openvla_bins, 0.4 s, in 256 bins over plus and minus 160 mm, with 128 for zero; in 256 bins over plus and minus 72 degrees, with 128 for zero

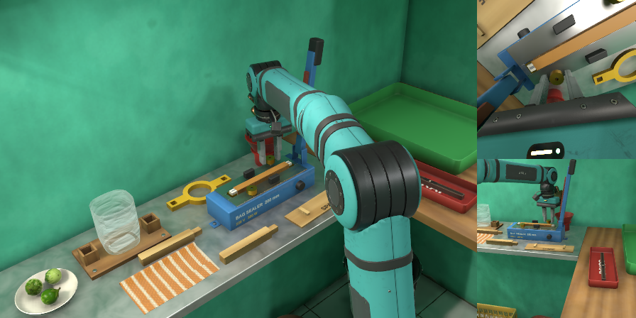R 84 -5 1361, 7 84 53, -91 27 -31, 33. Camera 1656, -7 -84 -53

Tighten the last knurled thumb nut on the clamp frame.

128 128 127 123 64 88 76
